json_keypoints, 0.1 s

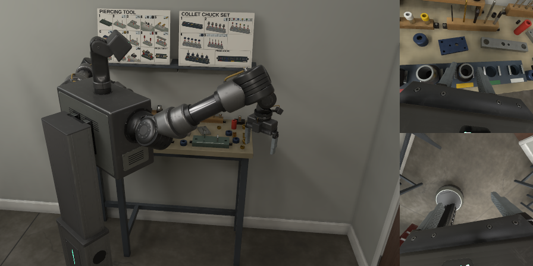R 453 -443 317, 0 0 -100, 0 -100 0, 110. L 496 401 94, 62 26 -74, 39 -92 0, 45. Base. Camera -645 -1126 1032, 65 60 -46, 68 -73 1
{"right": {"points": [452.7, -442.8, 436.6, 452.7, -377.8, 316.6, 452.6, -507.8, 316.6]}, "left": {"points": [422.0, 369.9, 182.6, 508.7, 371.3, 93.5, 483.2, 431.6, 93.7]}, "base": [0.0, 0.0, 0.000]}

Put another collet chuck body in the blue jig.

{"right": {"points": [452.7, -442.7, 436.7, 452.8, -377.8, 316.7, 452.7, -507.8, 316.7]}, "left": {"points": [432.6, 381.5, 197.8, 519.6, 380.8, 108.7, 494.1, 442.5, 108.4]}}
